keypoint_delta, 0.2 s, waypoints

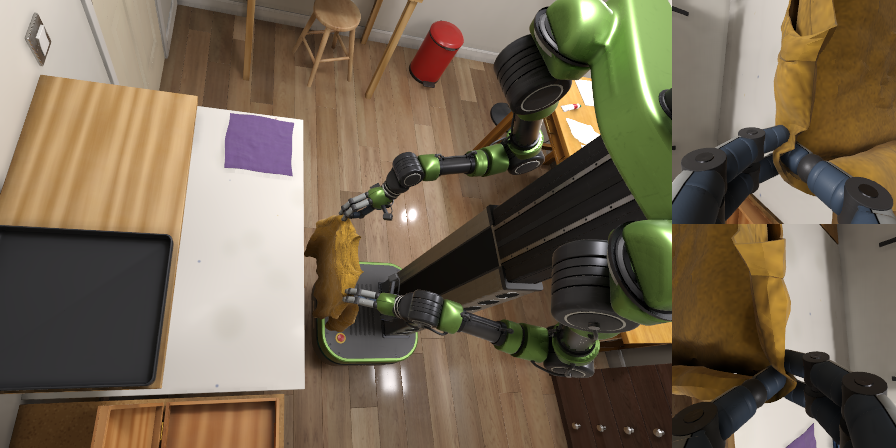R 300 1045 508, -77 55 -34, -57 -82 -2, 0, tips 0 -7 145, 12 4 147, -12 4 147. L 310 1046 259, -79 55 28, 58 82 2, 0, tips 0 5 146, 12 -5 147, -12 -6 147. Base. Camera 2041, 23 89 40, 97 -25 0

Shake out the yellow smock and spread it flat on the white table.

R500533500503504500498496500t500530480i500476486m500474485 L500533500500500500500500500t500468478i500524486m500526486 B500500500
